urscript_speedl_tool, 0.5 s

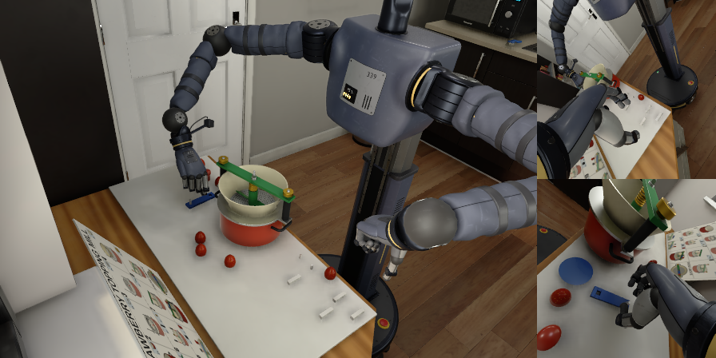R -168 770 973, 0 100 0, 55 0 -83, 21, tips 16 22 106, 17 72 108, 6 44 74, -10 40 66, -21 39 60. L 253 578 539, 0 100 0, 20 0 -98, 56, tips 15 -12 124, 24 -82 125, 7 -82 125, -10 -40 66, -21 -39 59. Camera 827, 4 59 81, 100 -6 0

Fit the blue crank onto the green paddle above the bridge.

speedl(in_tool([0.001, -0.001, 0.027, 0.00, 0.00, -0.24]), a=5) # right
rq_move(197) # right
set_thumb([0.000, 0.000, 0.000]) # right
set_index([0.000, 0.000, 0.000]) # right
set_middle([0.000, 0.000, 0.000]) # right
set_ring([0.000, 0.000, 0.000]) # right
set_little([0.000, 0.000, 0.000]) # right
speedl(in_tool([0.000, 0.001, 0.000, 0.00, 0.00, 0.00]), a=5) # left
rq_move(108) # left
set_thumb([0.000, 0.000, 0.000]) # left
set_index([0.000, 0.000, 0.000]) # left
set_middle([0.000, 0.000, 0.000]) # left
set_ring([0.000, 0.000, 0.000]) # left
set_little([0.000, 0.000, 0.000]) # left
